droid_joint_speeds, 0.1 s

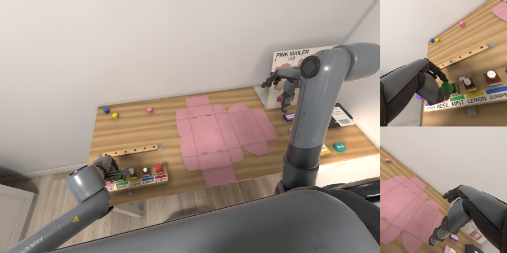R joints 6 16 23 138 26 -111 -2, 436 -381 321, 0 0 -100, 100 0 0, 96, tips 17 -13 122, 29 106 123, 6 107 125, -18 107 121. L joints -10 63 -45 135 -1 -71 83, 368 232 91, -10 -2 -100, -96 -26 10, 9, tips 15 -28 123, 25 -63 125, 6 -44 66, -13 -40 58. Torso joints 770. Base. Camera 119 -14 712, 54 -12 -83, -21 -98 0

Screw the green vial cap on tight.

[0.00, 0.00, -0.01, 0.01, -0.01, -0.01, 0.01, 0.00, 0.000, 0.000, 0.000, 0.000, 0.000, 0.000, 0.000, 0.000, 0.000, 0.000, 0.000, 0.000, 0.33, 0.85, -0.16, -0.06, 0.83, 1.58, -1.61, 1.00, 0.000, 0.000, 0.000, 0.000, 0.000, 0.000, 0.000, -0.005, -0.016, 0.000, 0.000, 0.000, 0.001, 0.000, 0.000, 0.00]
